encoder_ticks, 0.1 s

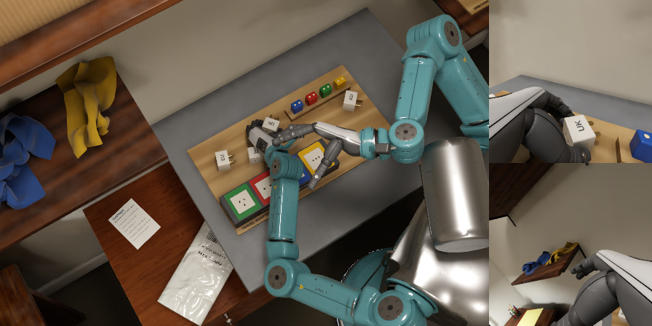R joints 137 13 -74 114 -123 80 -19, 423 126 1326, 35 89 -30, 93 -36 1, 96, tips 15 -12 123, 21 106 124, 4 106 125. L joints 66 10 -65 83 21 -52 99, 625 -88 886, 15 -70 -69, -98 -21 0, 46, tips 15 -16 124, 21 -78 126, 4 -77 125. Torso joints 244. Base. Camera 214 528 2421, 25 -29 -92, -83 -56 -4
3603,2197,1210,3346,652,2953,1831,96,15,-12,123,21,106,124,4,106,125,2793,2167,1303,2991,2291,1454,3170,46,15,-16,124,21,-78,126,4,-77,125,244,0,0,2048

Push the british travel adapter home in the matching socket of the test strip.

3603,2197,1210,3346,652,2953,1831,96,15,-12,123,21,106,124,4,106,125,2793,2167,1303,2991,2291,1454,3170,27,15,-19,124,21,-72,126,4,-72,125,244,0,0,2048
